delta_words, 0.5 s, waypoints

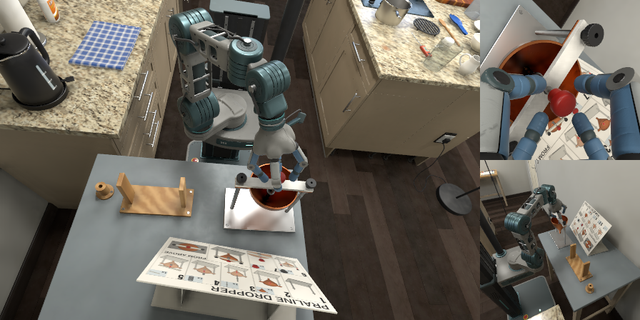R 185 581 306, 30 88 -38, -18 -34 -92, 53, tips 0 -36 157, 37 0 157, 0 36 157, -35 0 157. Base. Camera 846, 12 85 51, 99 -14 0

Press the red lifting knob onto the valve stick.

R left 3 up 19 away 4 open 4t500498500i500500500m500501501r497500500 B500500500
